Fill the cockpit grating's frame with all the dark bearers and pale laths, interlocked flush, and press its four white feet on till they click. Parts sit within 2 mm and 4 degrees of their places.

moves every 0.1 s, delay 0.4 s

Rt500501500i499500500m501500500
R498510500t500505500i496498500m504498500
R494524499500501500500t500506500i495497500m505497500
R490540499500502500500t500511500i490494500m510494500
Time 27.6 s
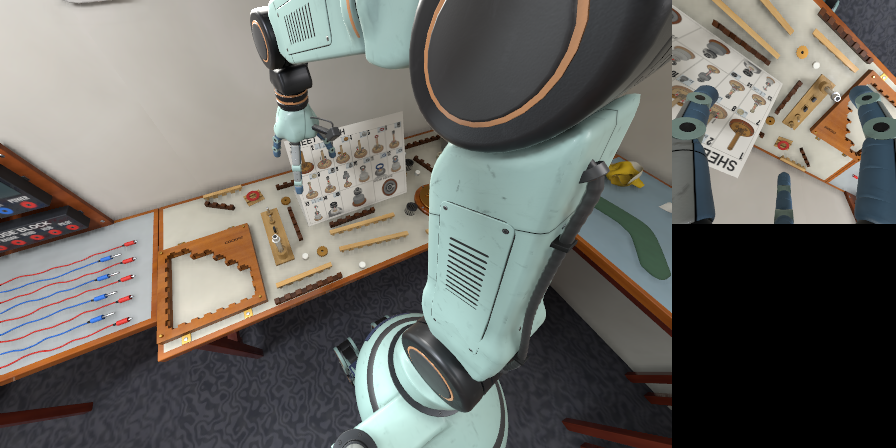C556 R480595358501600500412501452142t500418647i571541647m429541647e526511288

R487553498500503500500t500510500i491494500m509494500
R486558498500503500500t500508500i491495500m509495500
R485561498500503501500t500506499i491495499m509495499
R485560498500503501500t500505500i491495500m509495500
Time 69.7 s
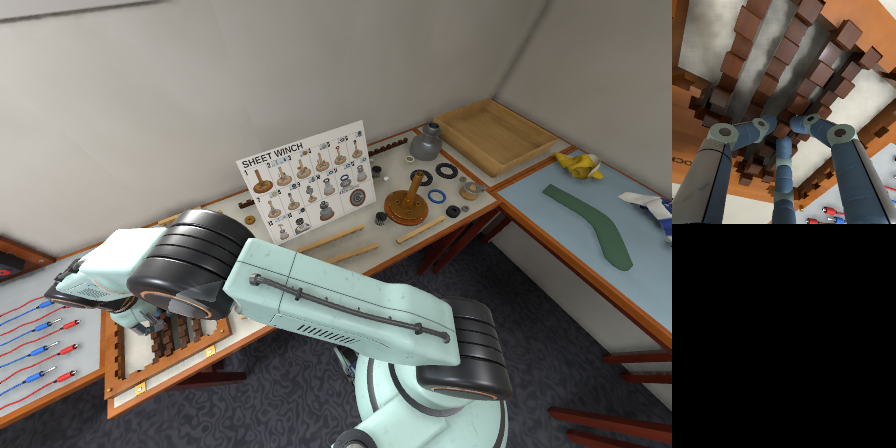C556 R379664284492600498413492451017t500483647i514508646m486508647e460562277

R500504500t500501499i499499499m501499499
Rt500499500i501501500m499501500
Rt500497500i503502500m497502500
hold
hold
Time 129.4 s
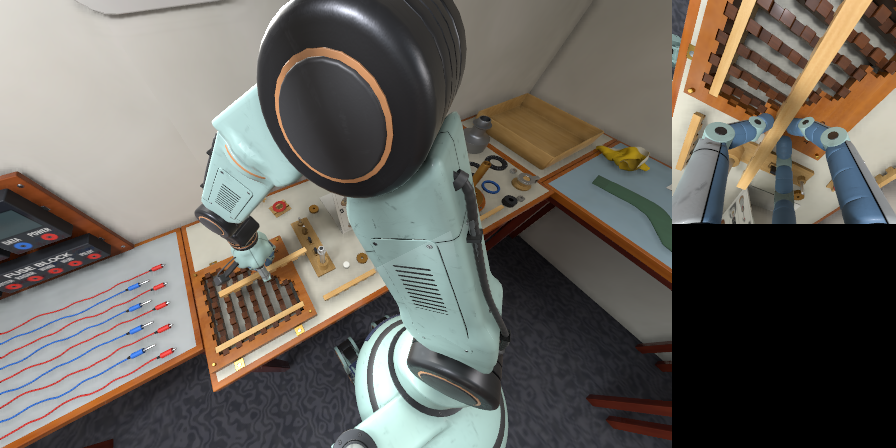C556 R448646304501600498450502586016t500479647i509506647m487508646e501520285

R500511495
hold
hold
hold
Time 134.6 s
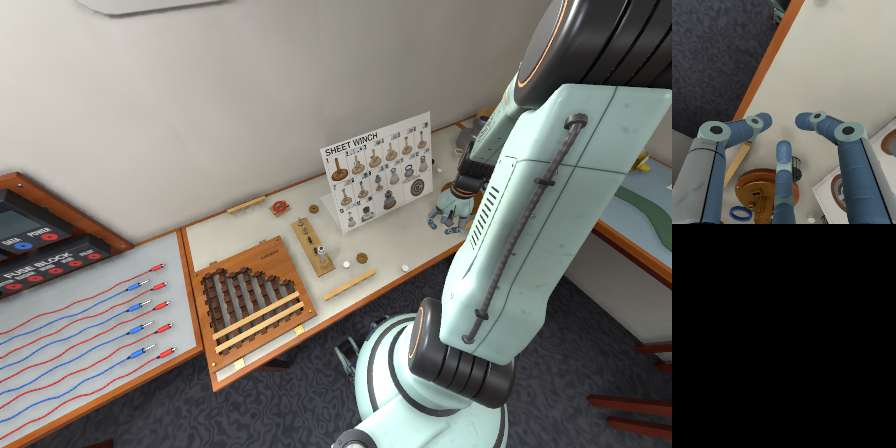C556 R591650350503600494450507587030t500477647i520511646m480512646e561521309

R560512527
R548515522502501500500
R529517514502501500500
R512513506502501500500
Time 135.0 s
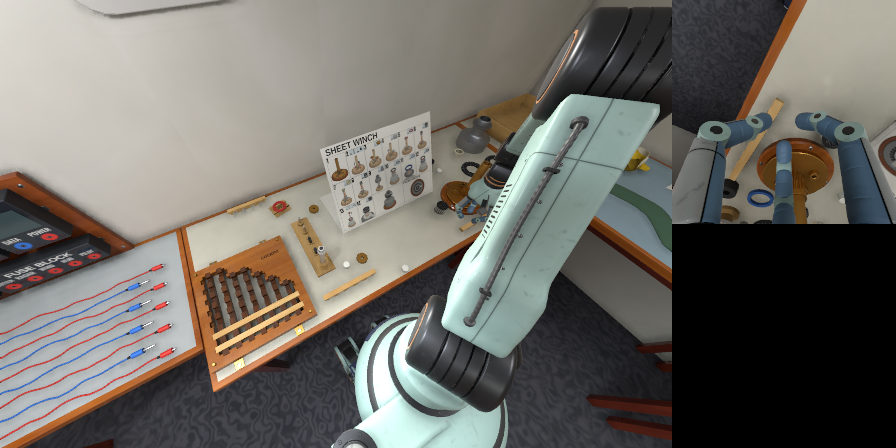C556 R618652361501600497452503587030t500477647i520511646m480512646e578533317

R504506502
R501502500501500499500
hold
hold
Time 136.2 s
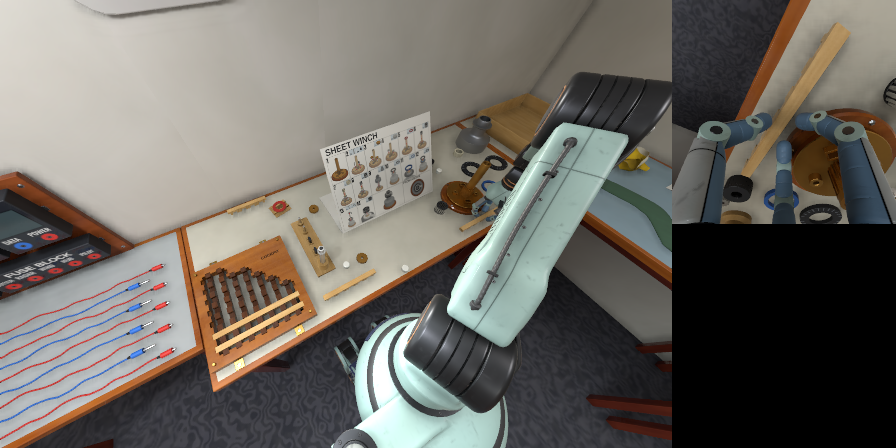C556 R634666369500600500452500588030t500477647i520511646m480512646e589546323

Rt500502499i499499499m501500500
R500499500t500503499i500499499m501499499
R500494500t500504499i500499499
R500487500t500503499
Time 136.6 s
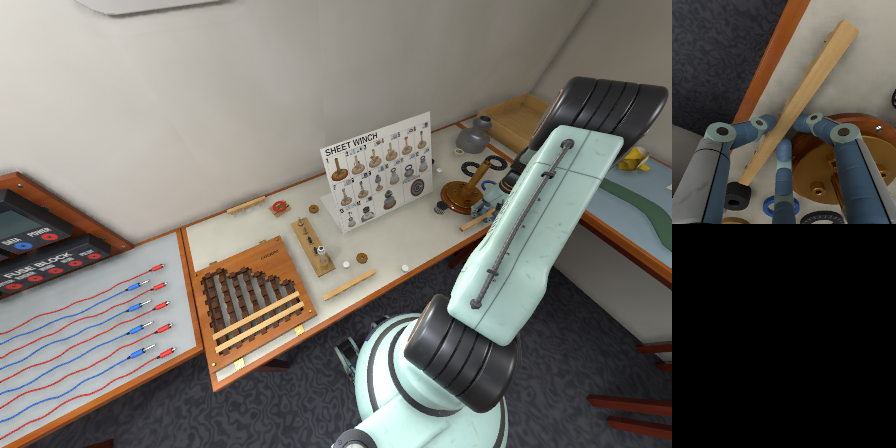C556 R635667369500600500452500588022t500481647i516510647m483510646e589547324

R500474500
R500465500
R500475500
R500492500
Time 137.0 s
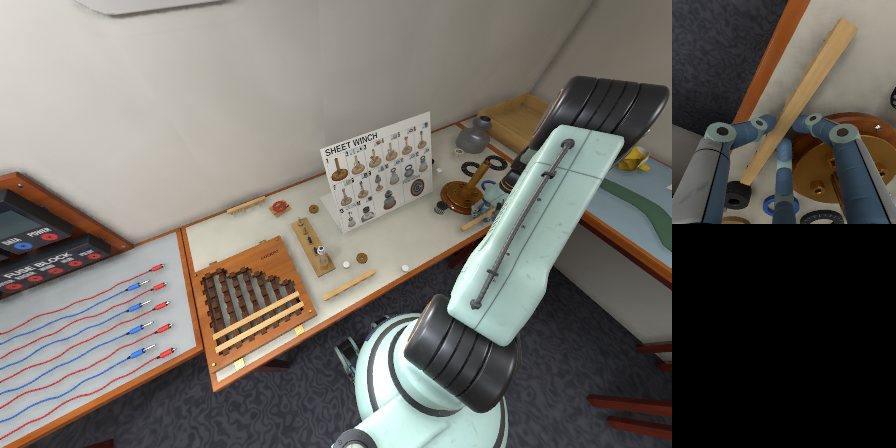C556 R634666369500600500452500588021t500481647i515510646m483510646e588545323

hold
hold
R486494493
R471487486
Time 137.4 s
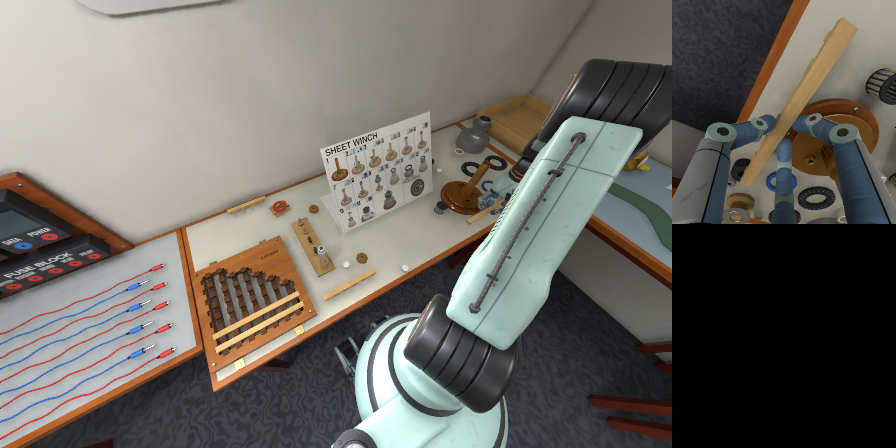C556 R635655369500600500452500588021t500482647i515510646m483510646e586540320

R457486479
R447490475
R443494473
R442497473
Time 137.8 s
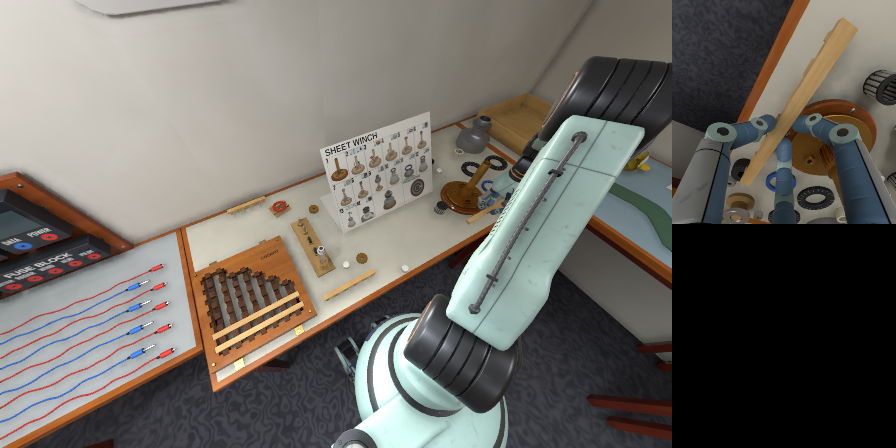C556 R630653367500600500452500588021t500482647i515510646m483510646e581535317

R442499474499500500500
R440499475498500500500
R440499476
R440499477
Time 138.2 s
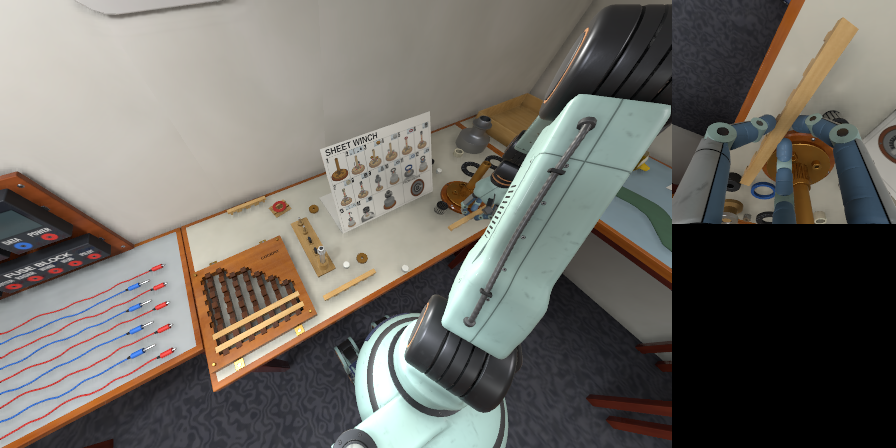C556 R608649356501600500452500588021t500482647i515510646m483510646e567523310

R440498478498500501500
R440497479498500500500
R438496479498500500500
R438494480497500500500
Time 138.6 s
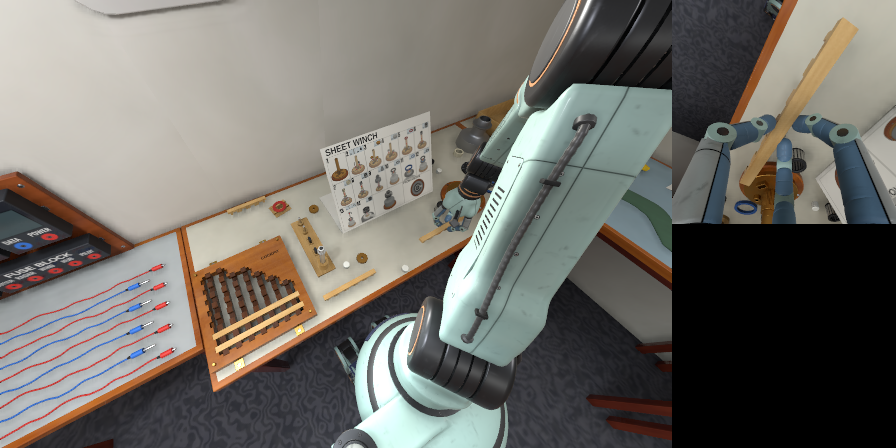C556 R581649345502600499452502588021t500482647i515510646m483510646e553515302

R438492479497500500500
R438491479497500500500
R438490478497500500500
R440490477497500500500
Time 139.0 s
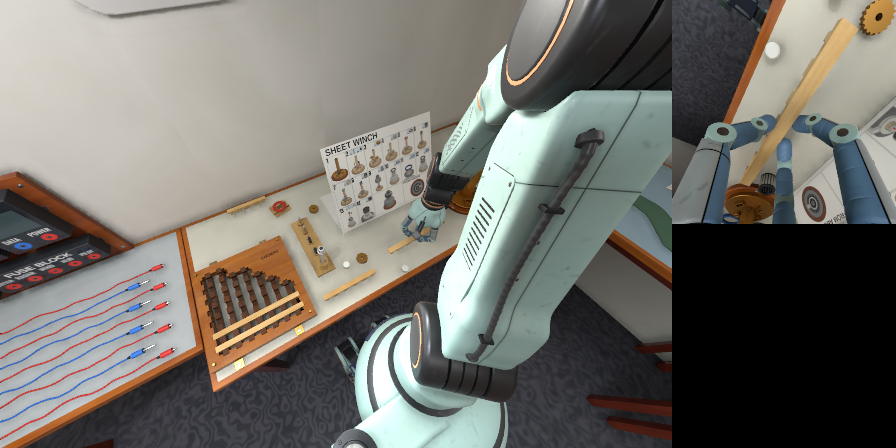C556 R555648336503600497452504588021t500482647i515510646m483510646e541511293

R442490474
R443491471498501501500
R444493467
R445496467500501501500
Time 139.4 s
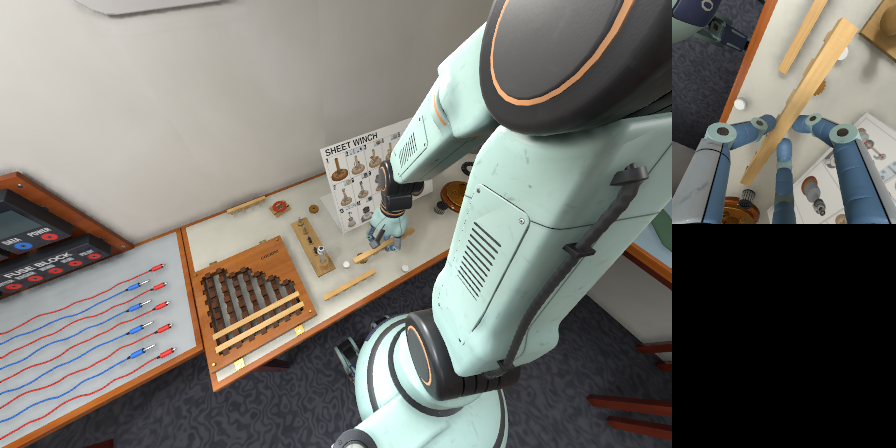C556 R529644327505600493452508588021t500482647i515510646m483510646e534508284

R444500469
R442503472500502502500
R440506476500502502500
R437508480501502502500
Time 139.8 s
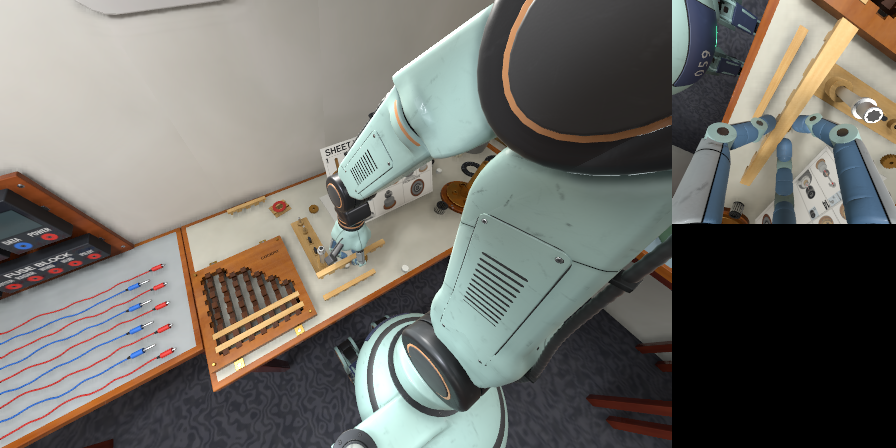C556 R505641314506600493453509588021t500482647i515510646m483510646e531508279

R437510486501501502500
R435512490
R435515494500499502500
R436517497501499503500
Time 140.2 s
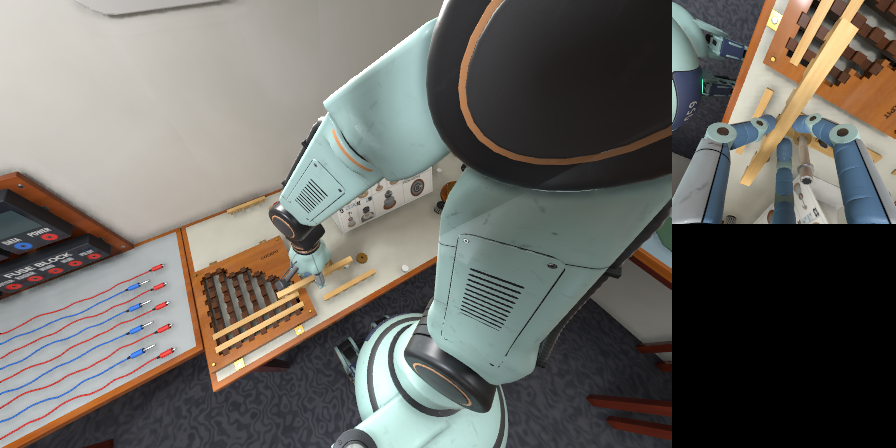C556 R480642302505600494455507589021t500482647i515510646m483510646e520511281

R438522500500499502500
R443526501
R461525501500499501500
R480520501502499502500
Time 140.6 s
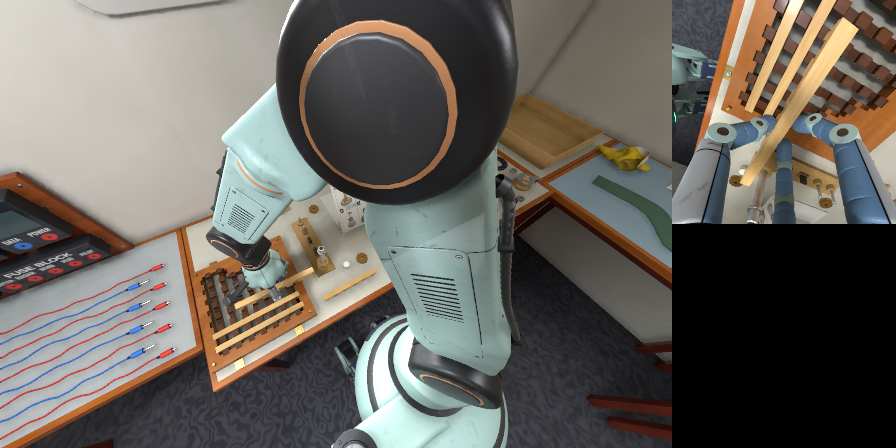C556 R453648299503600496455505589021t500482647i515510646m483510646e501520284

R493511501
hold
hold
hold
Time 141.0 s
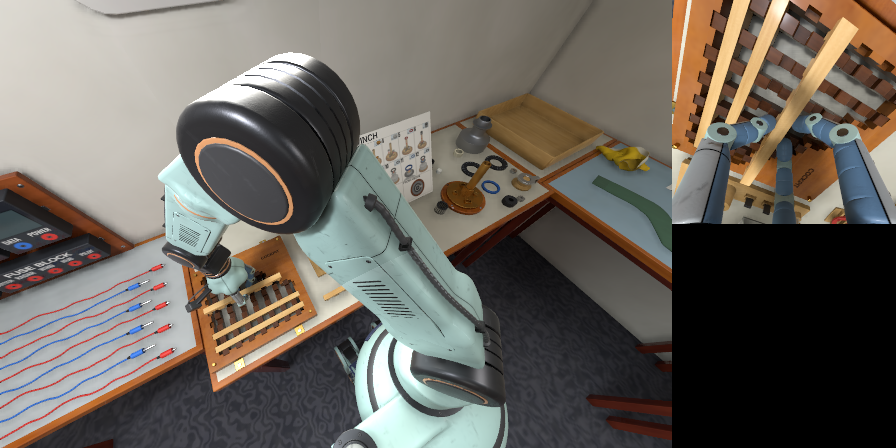C556 R433658299503600496453505588021t500482647i515510646m483510646e487531287

hold
R500502501501500501500
R501505501502500501500
R501506501501500500500
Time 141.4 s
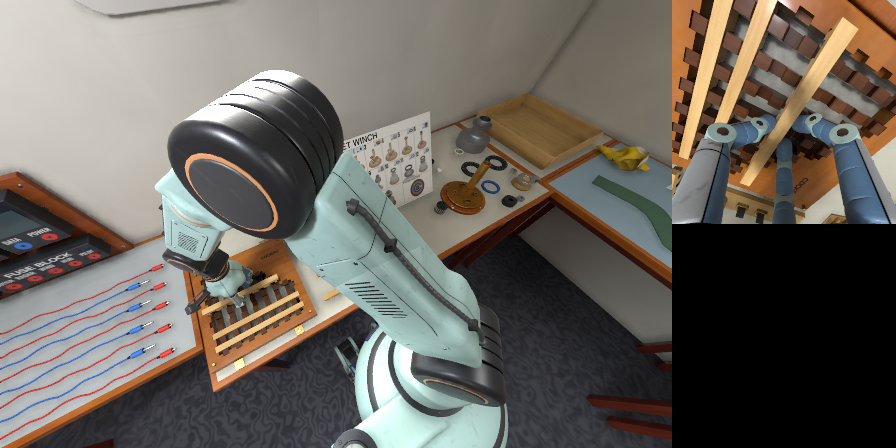C556 R432659299501600497453503588021t500482647i515510646m483510646e486531287

R500505500499500499500
R500506500
R500507500
R500505500
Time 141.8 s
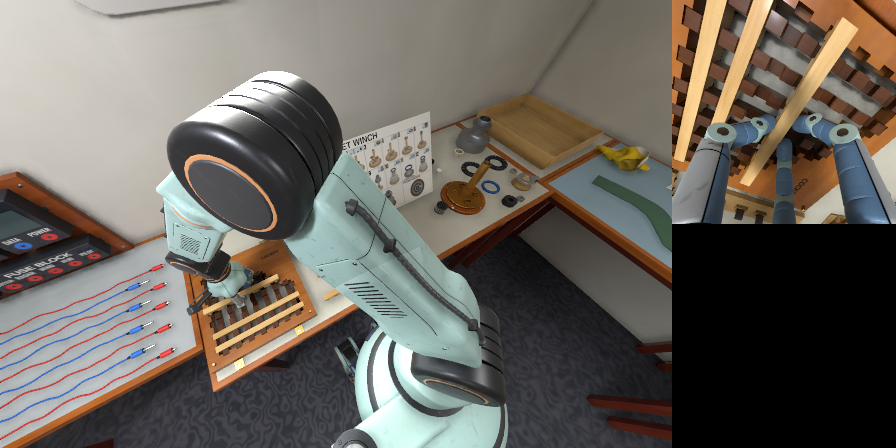C556 R432661299501600499453501588021t500482647i515510646m483510646e485532287

hold
hold
Rt500502499m500499500
Rt500501500i500499500
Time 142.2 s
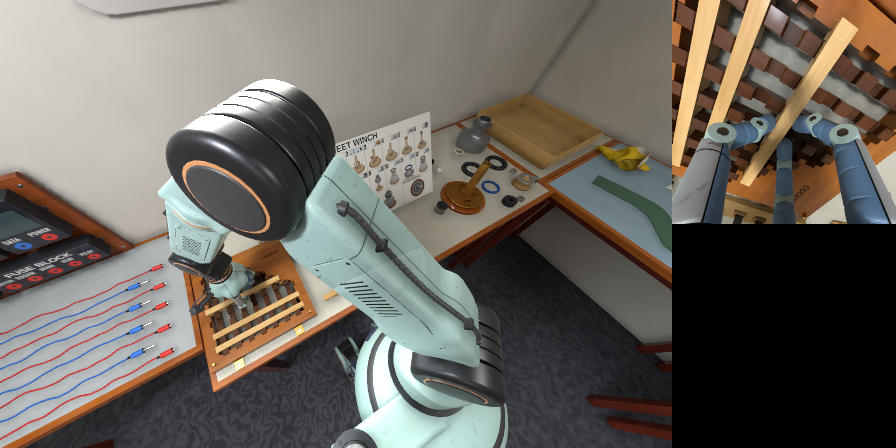C556 R432663299501600498453502588021t500482647i515510646m483510646e484533288

Rt500499500i501501500m499501500
Rt500498500i502501500m498501500
hold
Rm499500500
R500499500t500498500i502501500
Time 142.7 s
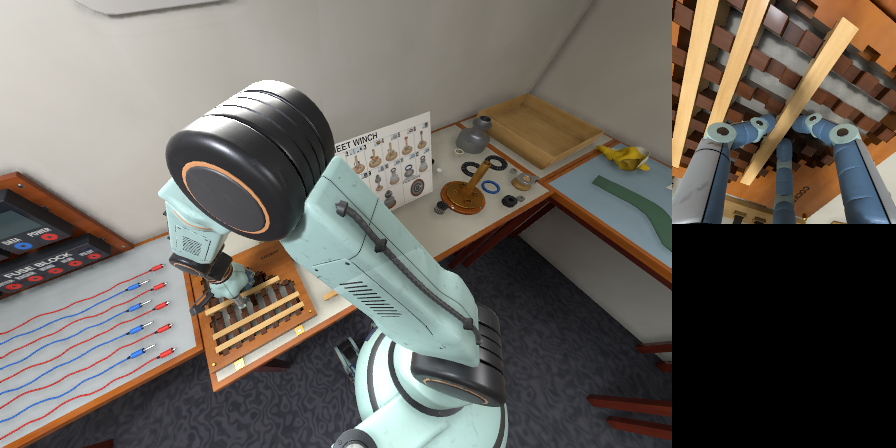C556 R432663299501600498453502588022t500481647i515510646m483510646e484533288

R500493500
R500487502i502500500
R498481512501500500500
R495478524502500501500i501500500m499500500
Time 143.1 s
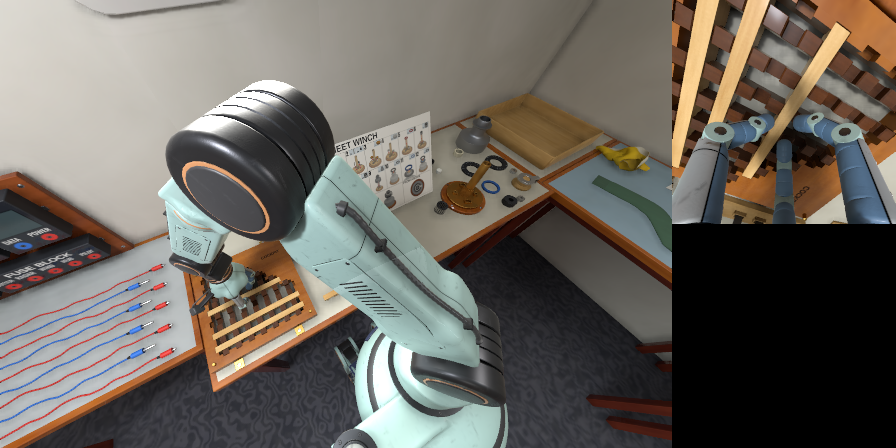C556 R432663299501600498453502588026t500479647i517511646m481511646e484533288

R491476540502500501500
R489479552503500501500i501501500
R488486558504500502500
R487493560504500502500
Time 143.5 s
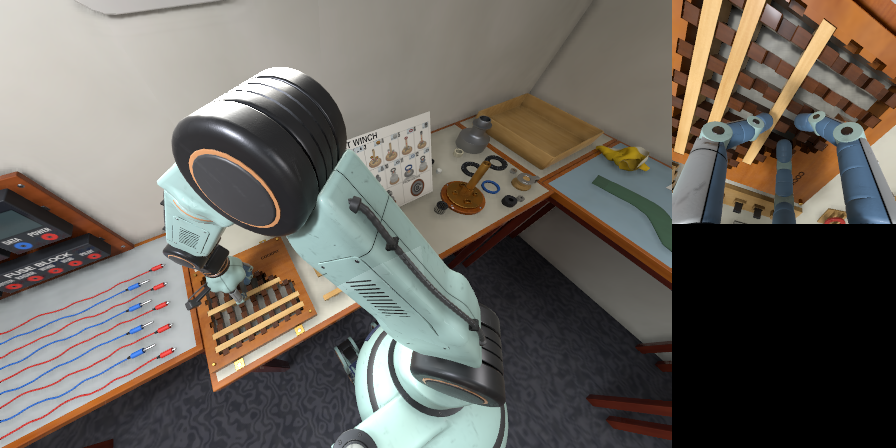C556 R431656305500600500453501588028t500478647i519511646m481511646e488530288

R487498561504500502500
R487500562505500503500t500499499m499501500
R487502562505500503500
R487503562505500502500t500499500
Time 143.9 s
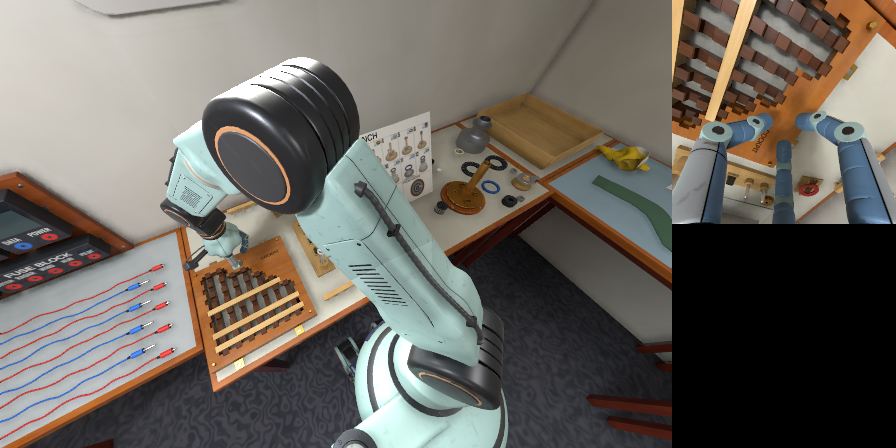C556 R426649329498600504453496588029t500478647i520512646m481511646e488533296

R487506560505500502500
R487508560504500503500
R488514559504500502500
R489519554503500502500
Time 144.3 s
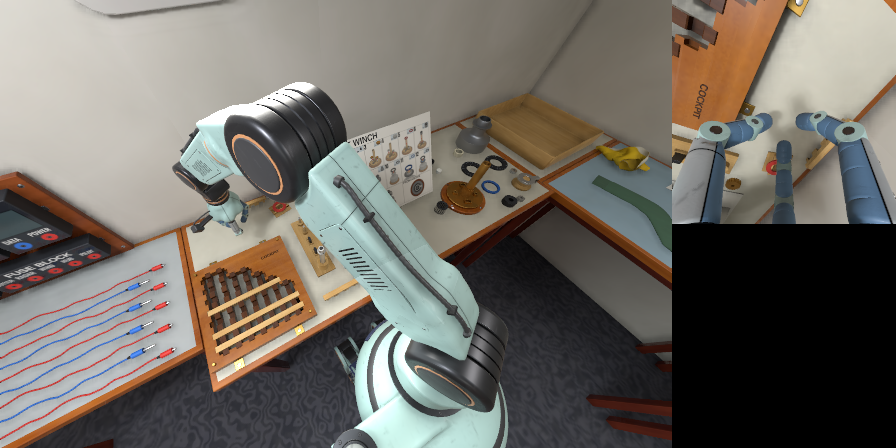C556 R421649356495599510454489588030t500477646i520512646m480512646e485544307

R492521536503500502500
R496519516503500502500
R498511504
hold
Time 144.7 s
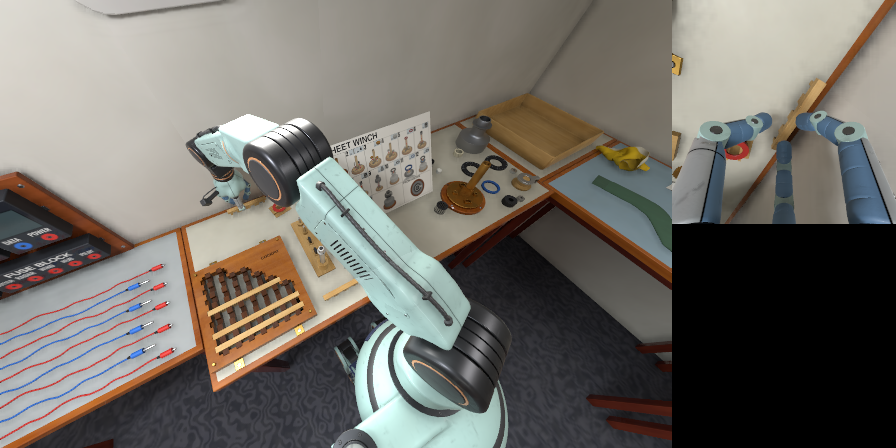C556 R416655381493599514454484587031t500477647i520512646m480512646e481564319

R499501500501500500500
hold
hold
R501508500500499500500
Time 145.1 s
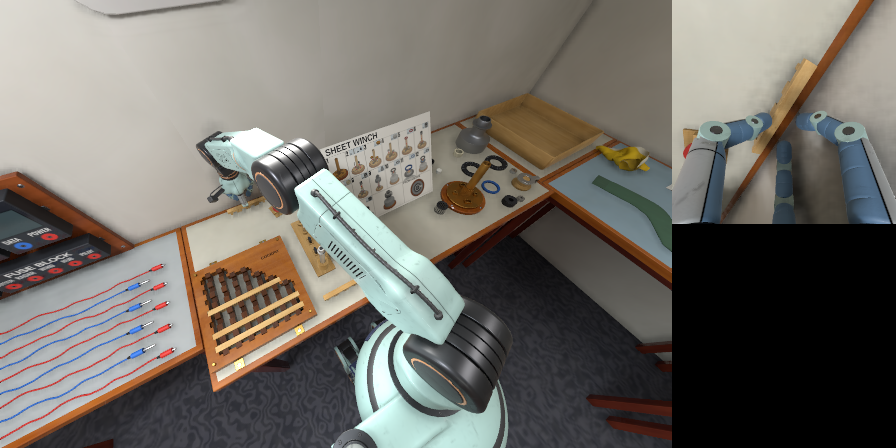C556 R415660386491598516454482587031t500477647i520512646m480512646e481569321

R501516500500498500500
R501518500
R500514500t500505500i496497500m503498500
R500508500
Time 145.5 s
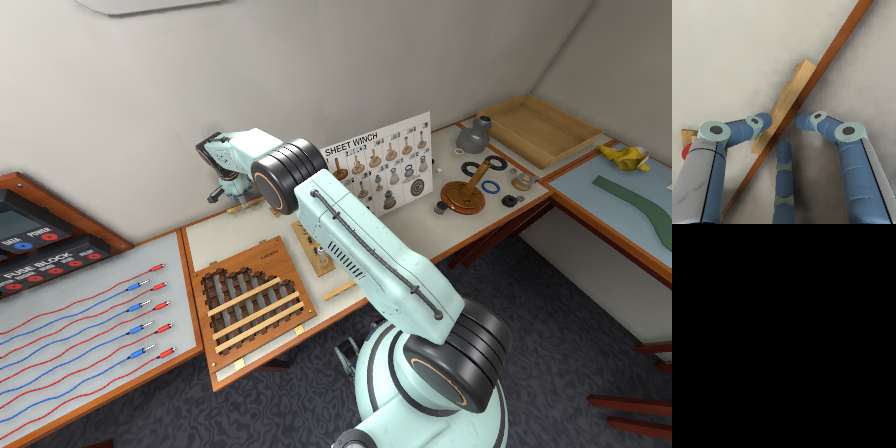C556 R415661386491598517454481587031t500477647i520512646m480512646e480570321

Rt500505500m503498500
Ri496497500m504498500
Rt500500499i501500500m504498500
Rt500500499m504497500
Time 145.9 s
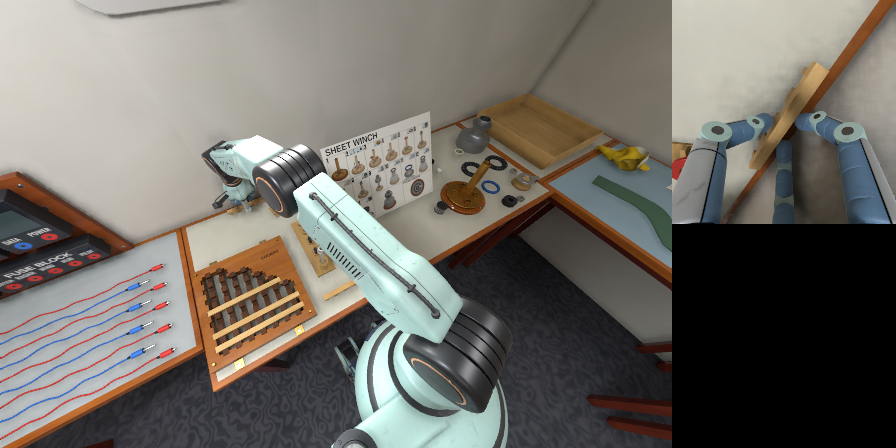C556 R415667386491598517453481586025t500480647i517510647m481511646e480573321

Ri501500500m504497500
Rm504497500
Rm505497500
Ri497498499m502498499
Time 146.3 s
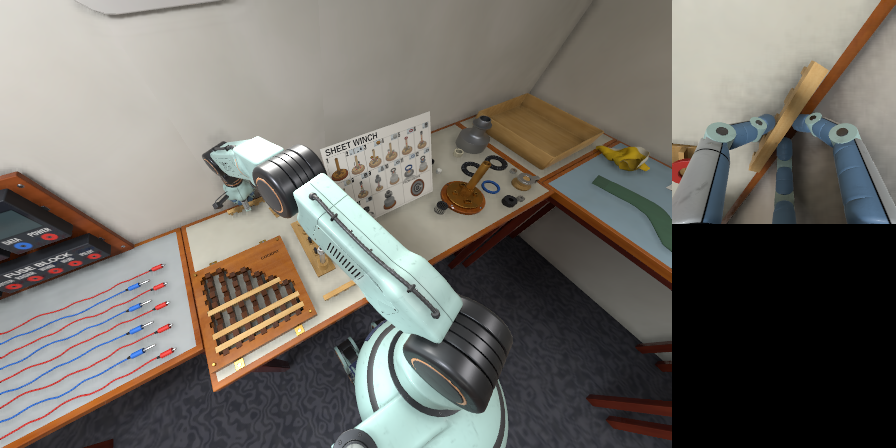C556 R415667386491598517453481586022t500480647i517510647m485510647e480573321

R500499500t500502499
R500494500
R500487500i499500499m500498499
R500474500
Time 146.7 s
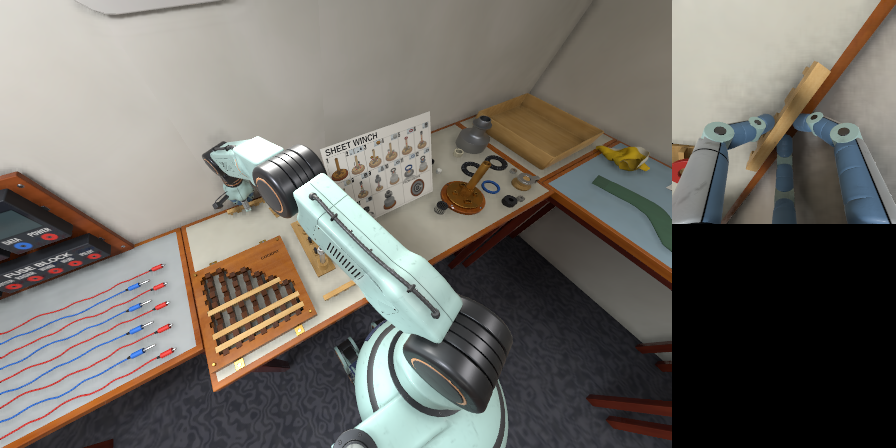C556 R415667386491598517453481586020t500480647i517510647m488508647e480573321

R500466499i501499500
R500475499
hold
hold
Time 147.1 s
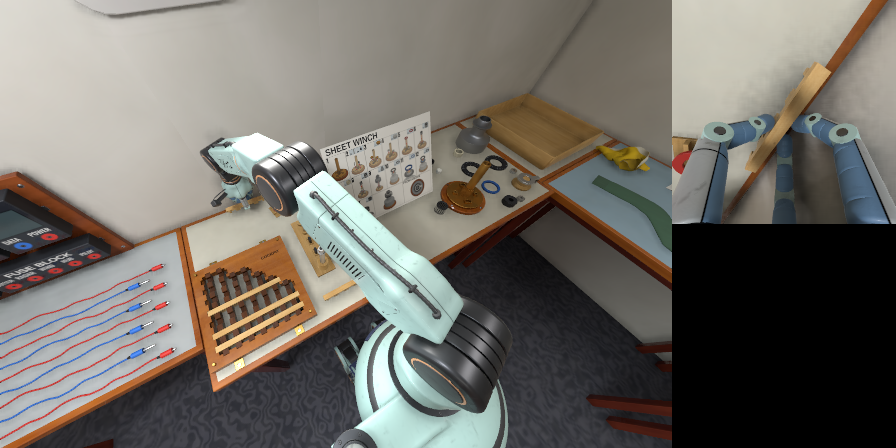C556 R415661386491598517453481586019t500480646i515509646m488508647e481569321

hold
R500490488
R501480473499500500500
R501477457498499500500
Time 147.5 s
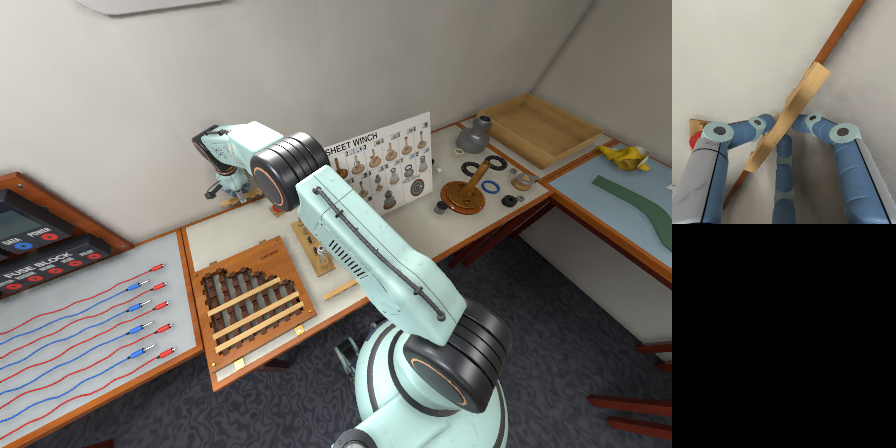C556 R415655386491598517453481586019t500480646i516509646m488508646e481566320

R502481444497499499500
R502488438496499498500
R502495437496499498500
R502500436496499499500
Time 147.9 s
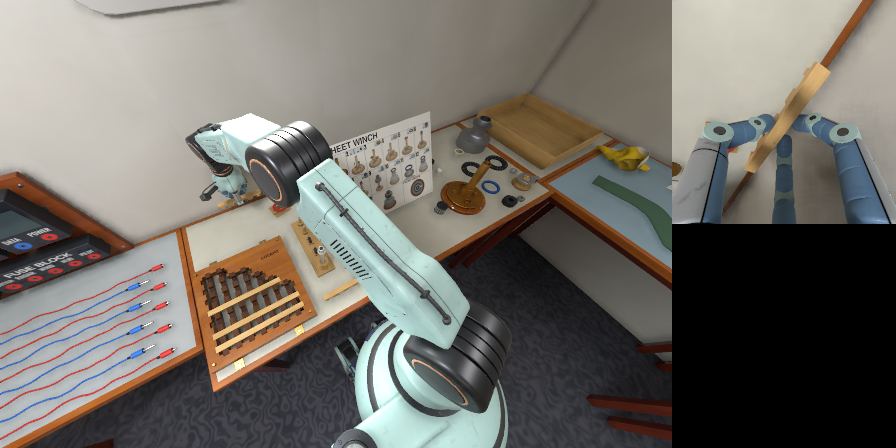C556 R415648375491598515452482586019t500480646i516509646m488508646e483555314

R502503436496499499500
R502507436496499499500
R501512437496499498500
R501520441495499498500
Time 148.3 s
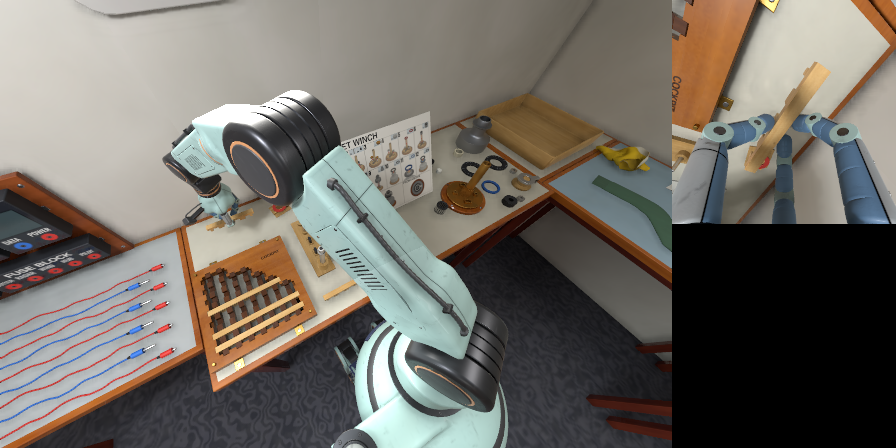C556 R416645348492599511451487586019t500480646i516509646m488508646e485540302

R501526446495500498500
R501525466498500499500
R501520485
R501511495500500501500
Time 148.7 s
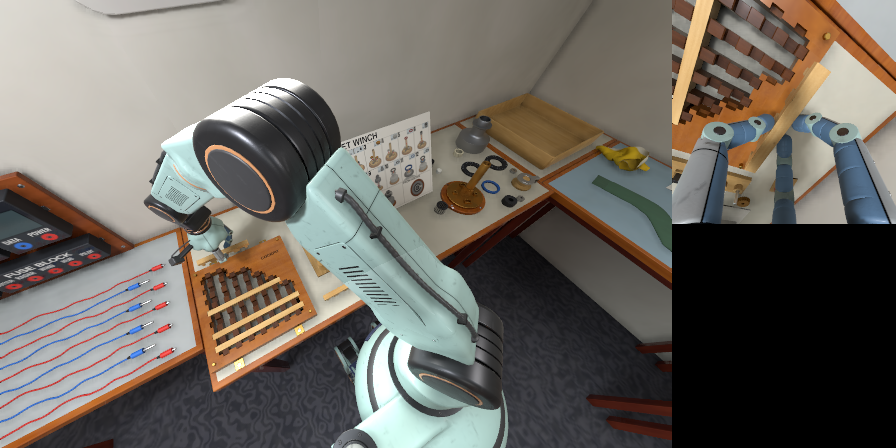C556 R416651320494600505449492586019t500480646i516509646m488508646e484535292

hold
R500500501
hold
hold
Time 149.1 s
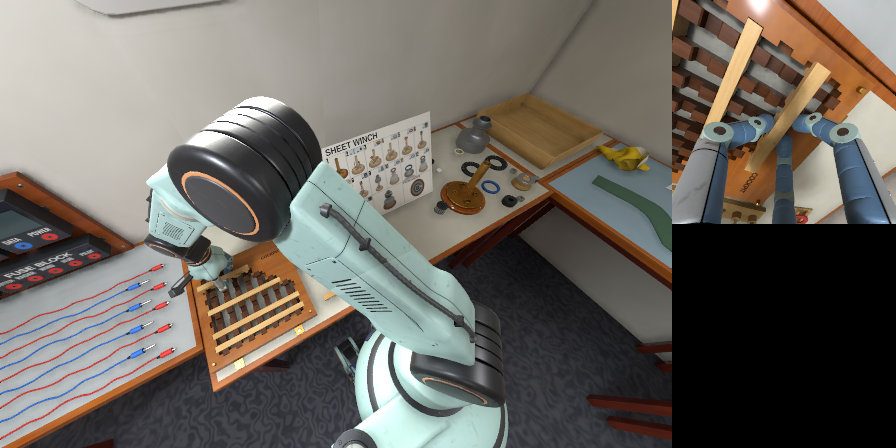C556 R417660310494600504449494586019t500480646i516509646m488508646e480538290

hold
R500502501499500499500
R500504501499501498500
R500505501500501499500
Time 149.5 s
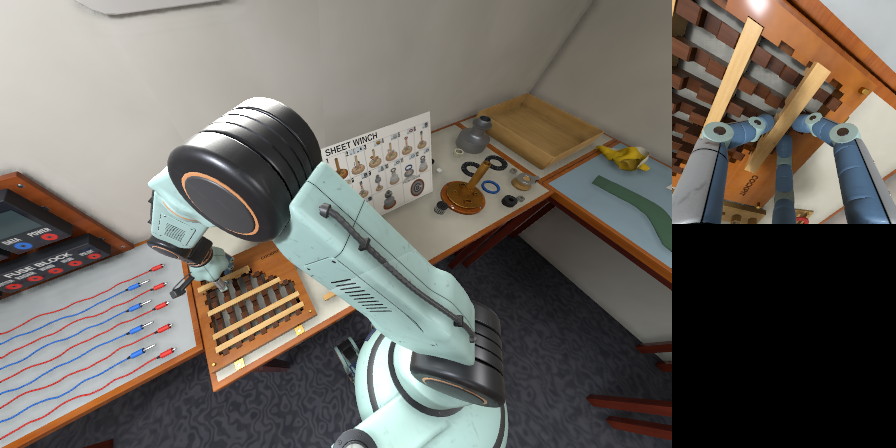C556 R417660311494600504449494586019t500480646i516509646m488508646e480538290

R500506500501500500500
R500507500
R500506500
R500503500
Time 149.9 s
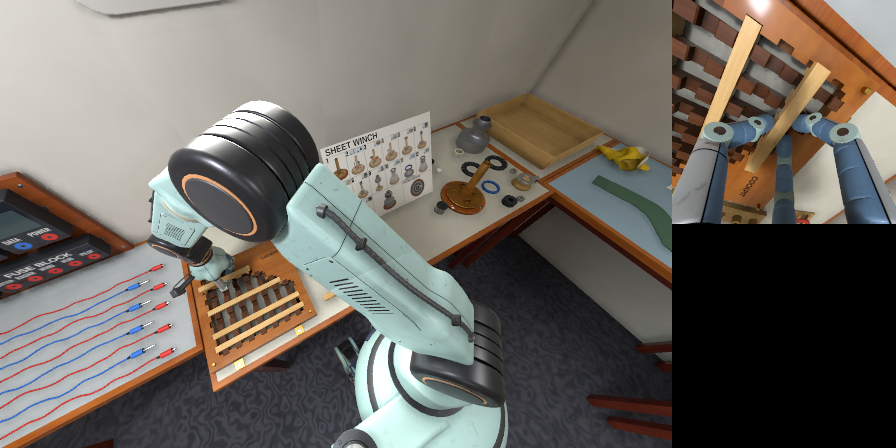C556 R417661311496600503450495586019t500480646i516509646m488508646e480539290

hold
hold
Rm500499500
Rt500501500
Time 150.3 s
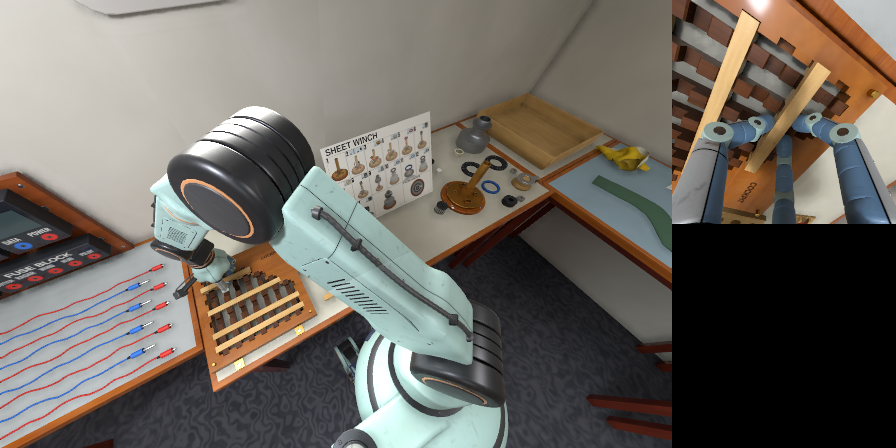C556 R417663311495600504450494586019t500480646i516509646m488508646e479540291

Rt500499500i501501500m499501500
Rt500498500i502501500m498501500
hold
hold
R500499500i502501500m495503500
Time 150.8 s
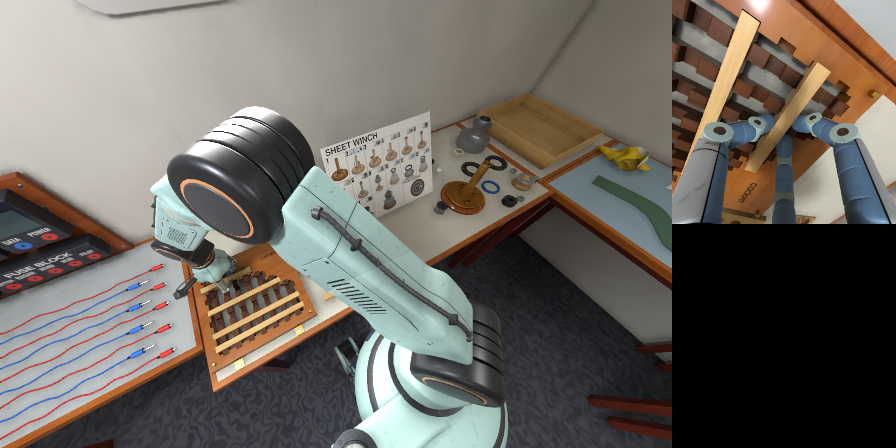C556 R417663311495600504450494586020t500479647i516509646m487508647e478540291

R500494500t500501500m495502500
R500487502
R500481510500501500500
R501479521t500499500m499501500
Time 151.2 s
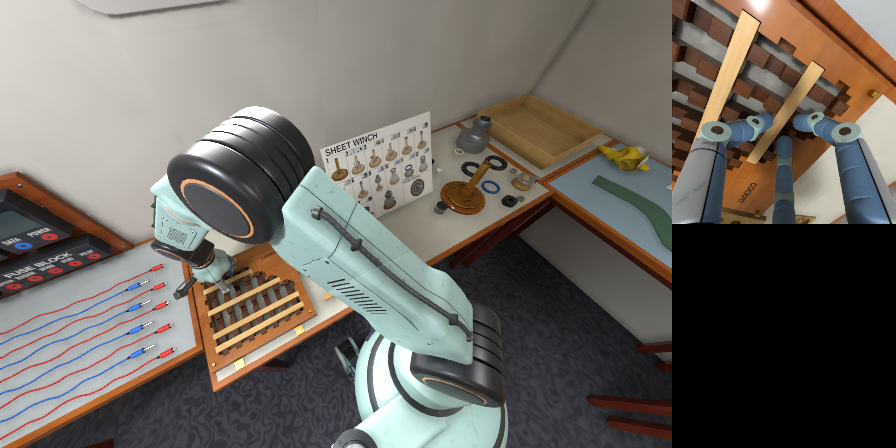C556 R417663311495600504450494586024t500478647i518510646m485509647e479540291

R500479535500502499500
R501480546501502498500
R501486552501502497500
R501493554501503497500i501501500m499500500
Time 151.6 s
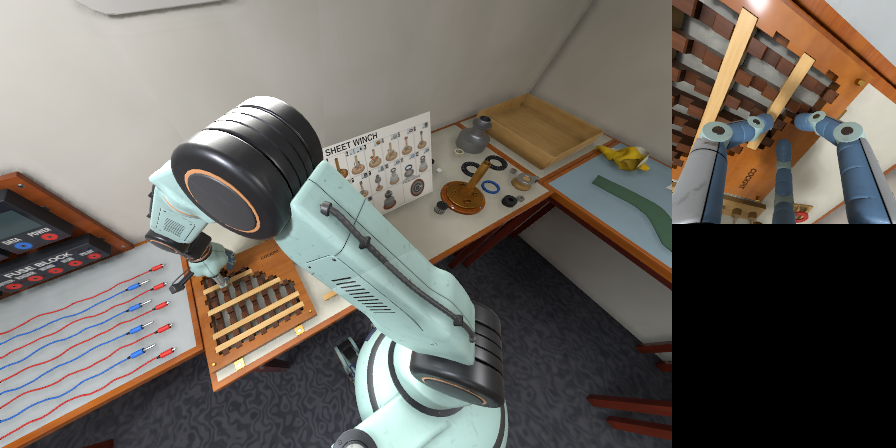C556 R417656316495600504450494587028t500478647i519511646m481511647e482537291

R500498555501503498500
R500501554501503498500
R501502554501503498500
R501503554502503498500
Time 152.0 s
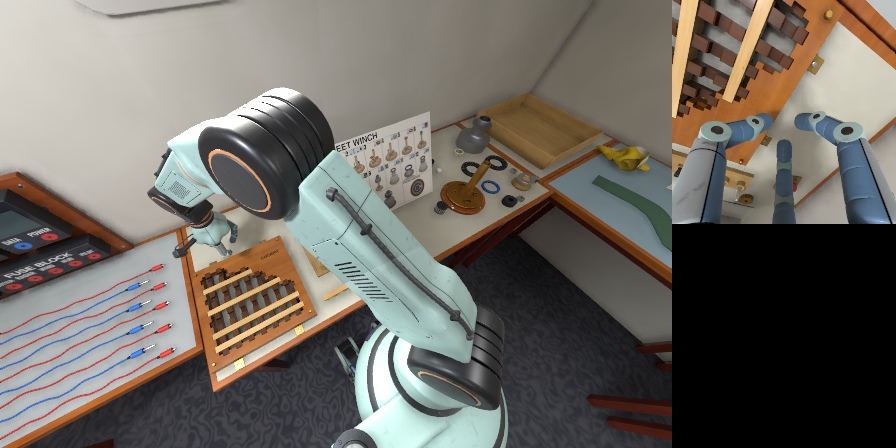C556 R418649337499600505454495588029t500477647i519511646m481511647e483541300

R501503546502502498500
R500503535501502499500
R500501519
hold
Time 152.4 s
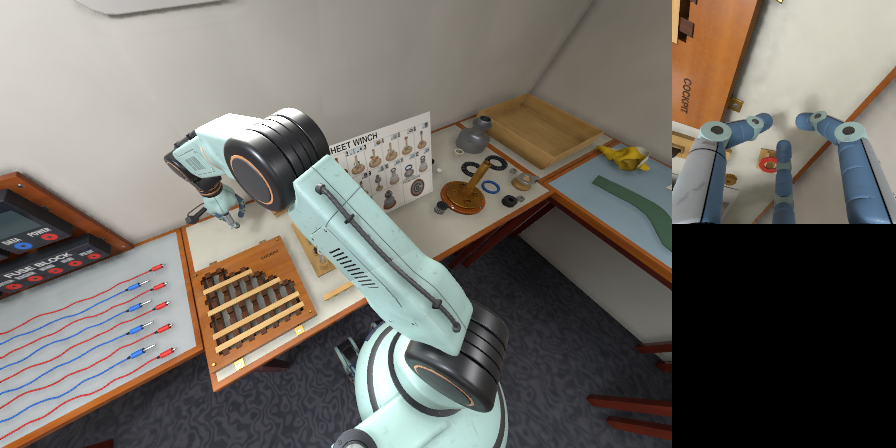C556 R418650361503600506458496590030t500477647i520512646m480511647e481553311

R500500500
hold
hold
B500497500
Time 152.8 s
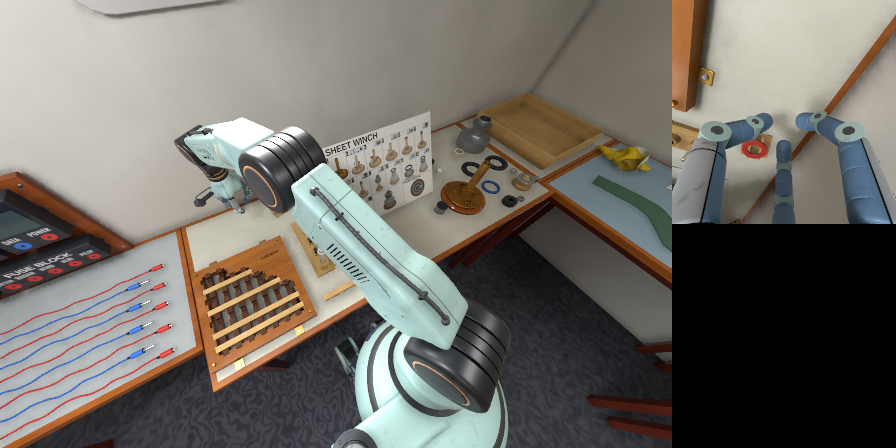C556 R419650371504600506459496591030t500477647i520512646m480511647e480561315

B500493500
B500487500
B500482499
B500478499
B500474499
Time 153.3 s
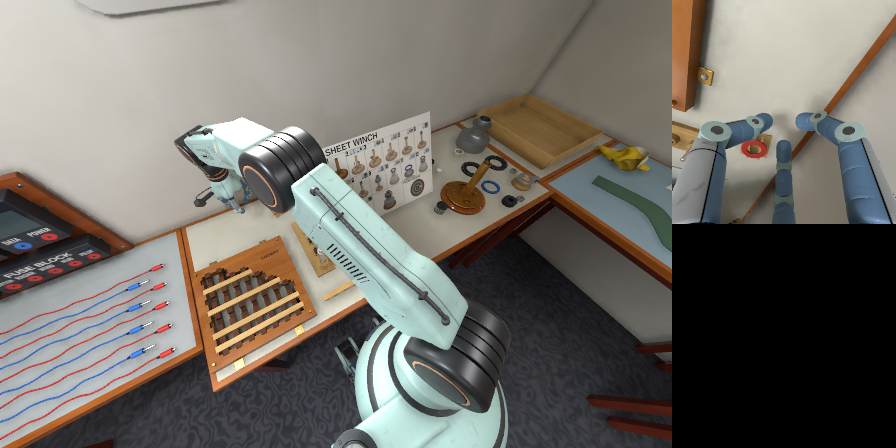C556 R419651371504600507459496591030t500477647i520512646m480511647e481561316

B500471499
B500468499
B500465499
B500464499
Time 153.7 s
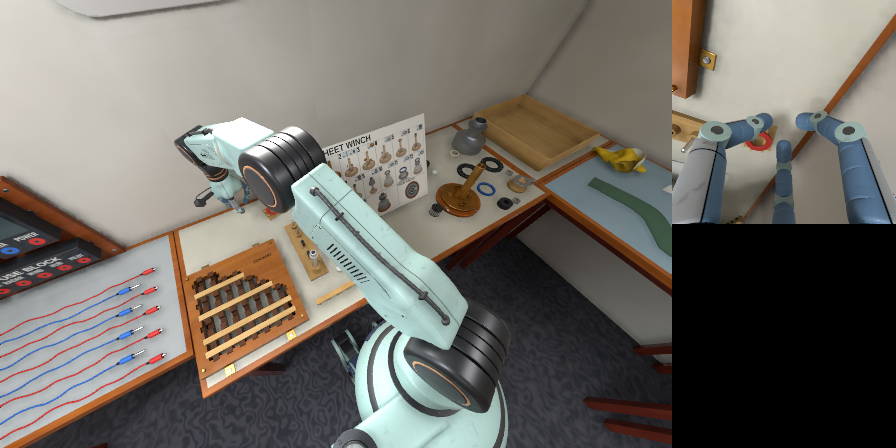C556 R419651371504600507459496591030t500477647i520512646m480511647e482561316

B499463499
B499463499
B500465498
B500467498
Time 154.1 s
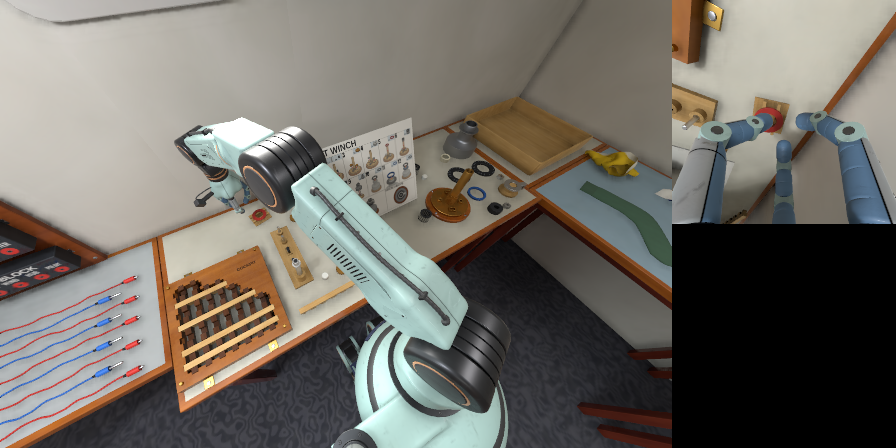C556 R419651371504600507459496591030t500477647i520512646m480511647e482561316

B500468499
B500471500
B500474499
B500479499
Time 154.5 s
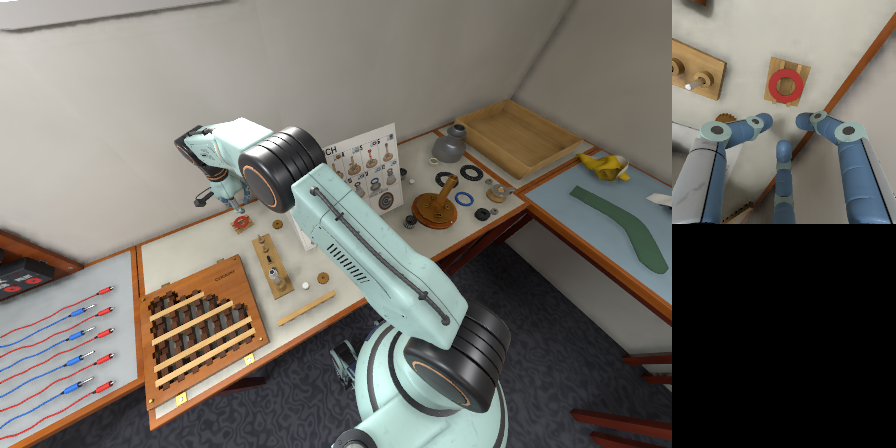C556 R418650371504600507459496591030t500477647i520512646m480511647e482561316

B500484499
B500489500
B500493500
hold
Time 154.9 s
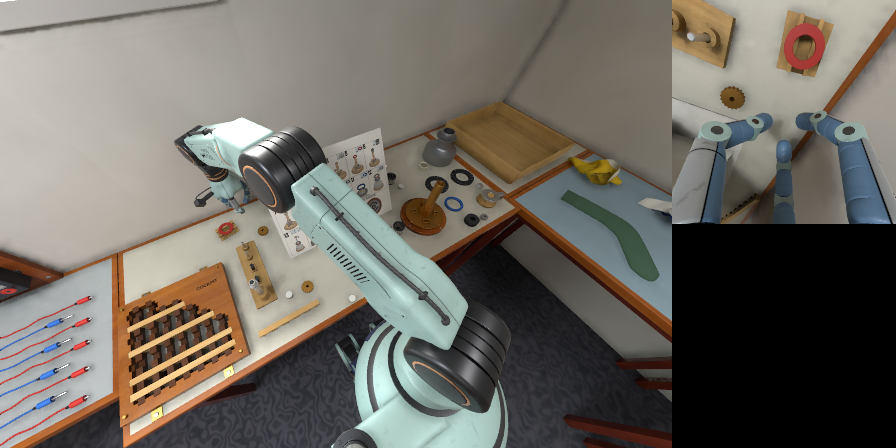C556 R418650371504600507459496591030t500477647i520512646m480511647e480561315

hold
hold
hold
hold
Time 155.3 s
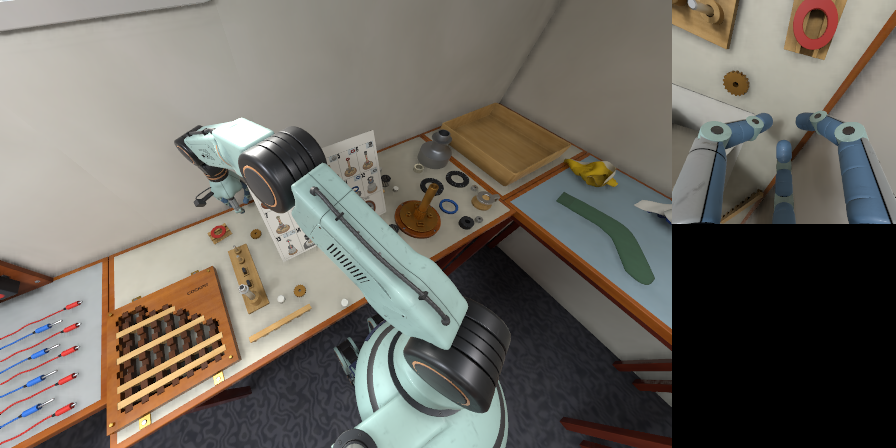C556 R418650371504600507459496591030t500477647i520512646m480511647e480561315

R511498511
R523496523500501501500
R535494532501501502500
R545492537501501502500
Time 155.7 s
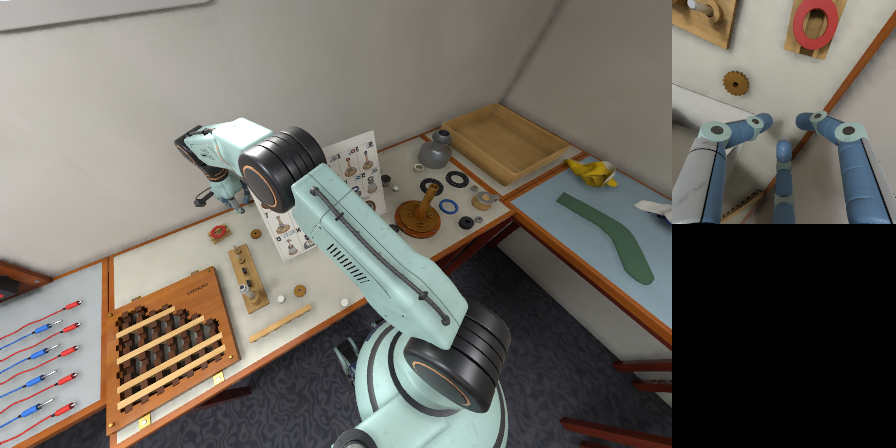C556 R419651371504600507459496591030t500477647i520512646m480511647e480561315

R550492536501501502500
R551493533501502501500
R553496532501502501500
R553501529500502501500
